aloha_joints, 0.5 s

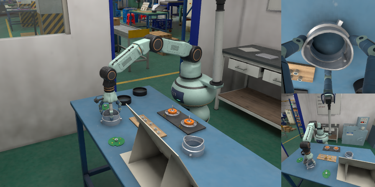R joints -10 61 52 0 63 118, 658 121 53, -1 1 -100, -30 -95 0, 92, tips 0 -55 147, 46 26 146, -47 27 147. Torso joints 312. Base. Camera 1127 1366 749, -44 -81 -39, -88 48 0
[-0.176, 1.064, 0.900, -0.009, 1.100, 2.057, 0.65, 0.000, -0.055, 0.147, 0.046, 0.026, 0.146, -0.047, 0.027, 0.147, 0.312, 0.000, 0.000, 0.000]

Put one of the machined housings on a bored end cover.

[-0.199, 0.853, 1.116, -0.011, 1.094, 2.032, 0.54, 0.000, -0.031, 0.144, 0.016, 0.009, 0.140, -0.018, 0.010, 0.141, 0.313, 0.000, 0.000, 0.000]
